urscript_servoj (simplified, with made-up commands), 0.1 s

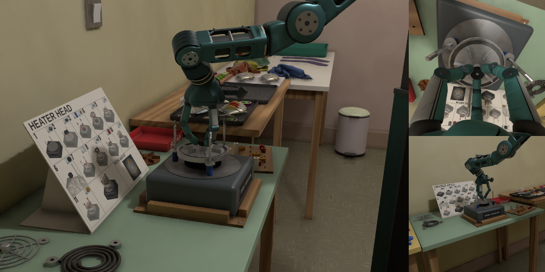R joints 21 43 42 -31 -111 -53, 496 -217 158, -1 0 -100, 89 46 -1, 20, tips 0 -16 151, 15 9 152, -19 11 152. Torso joints 839. Base. Camera 1060 747 517, -48 -82 -30, -86 50 1
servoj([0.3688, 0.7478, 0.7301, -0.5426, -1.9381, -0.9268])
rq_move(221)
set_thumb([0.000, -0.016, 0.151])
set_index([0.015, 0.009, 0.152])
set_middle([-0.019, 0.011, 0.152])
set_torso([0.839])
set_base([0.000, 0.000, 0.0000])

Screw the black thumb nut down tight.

servoj([0.3724, 0.7583, 0.7118, -0.5344, -1.9394, -0.9109])
rq_move(219)
set_thumb([0.000, -0.018, 0.151])
set_index([0.015, 0.008, 0.151])
set_middle([-0.020, 0.011, 0.152])
set_base([0.000, 0.000, 0.0002])
